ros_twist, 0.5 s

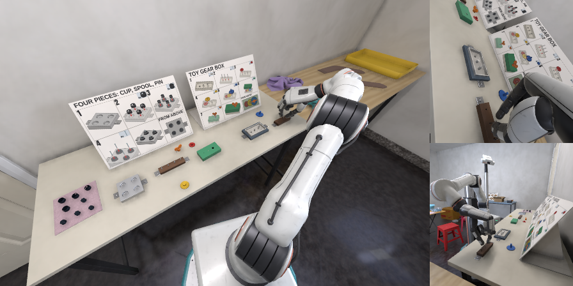R 605 -419 52, 27 -4 -96, 50 86 10, 0, tips 21 52 176, 22 82 179, 9 62 105, -14 57 94, -30 56 84. Base. Head -15 49. Camera 17 135 622, 64 -16 -75, -25 -97 0

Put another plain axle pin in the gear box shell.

twist: {linear: {x: 0.000, y: 0.001, z: -0.024}, angular: {x: 0.00, y: 0.00, z: 0.00}}
gripper: {position: 0.000}
thumb: {thumb_x: 0.000, thumb_y: 0.000, thumb_z: 0.000}
index: {index_x: 0.000, index_y: 0.000, index_z: 0.000}
middle: {middle_x: 0.000, middle_y: 0.000, middle_z: 0.000}
ring: {ring_x: 0.000, ring_y: 0.000, ring_z: 0.000}
little: {little_x: 0.000, little_y: 0.000, little_z: 0.000}
cmd_vel: {linear: {x: 0.000, y: 0.000}, angular: {z: 0.000}}
head: {pan: 0.00, tilt: 0.00}
